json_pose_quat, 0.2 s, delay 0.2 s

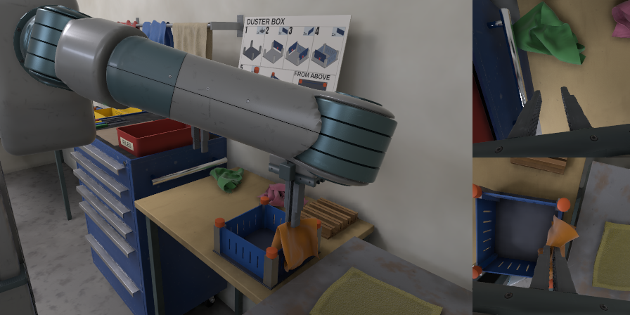R 503 -324 985, 0 0 -100, 17 -99 0, 6. L 544 210 1012, 0 0 -100, 13 -99 0, 38. Base. Camera -32 -847 1428, 54 77 -36, 82 -57 1
{"right": {"position": [0.503, -0.324, 0.985], "rotation": [0.002, 0.997, 0.083, 0.000], "gripper": 0.006}, "left": {"position": [0.544, 0.210, 1.012], "rotation": [0.002, -0.998, -0.063, -0.001], "gripper": 0.038}, "base": [0.000, 0.000, 0.000]}

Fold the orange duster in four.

{"right": {"position": [0.497, -0.292, 0.954], "rotation": [0.001, 0.997, 0.083, 0.000], "gripper": 0.005}, "left": {"position": [0.544, 0.210, 1.013], "rotation": [0.001, -0.998, -0.063, -0.001]}}
